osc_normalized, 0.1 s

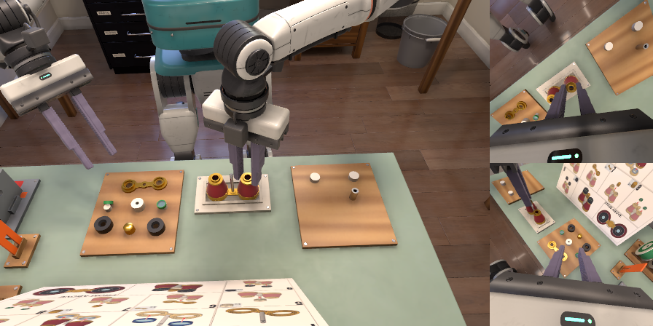R 464 -209 117, 49 38 -79, 62 -79 0, 35. L 504 57 67, 0 0 -100, 53 85 0, 25. Base. Camera 890 24 559, -64 5 -76, 11 99 -3

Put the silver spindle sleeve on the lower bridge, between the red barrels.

[0.000, 0.000, 0.000, 0.000, 0.000, 0.000, 0.45, 0.005, 0.034, 0.034, 0.000, 0.000, 0.060, 0.60, 0.000, 0.000, 0.000]
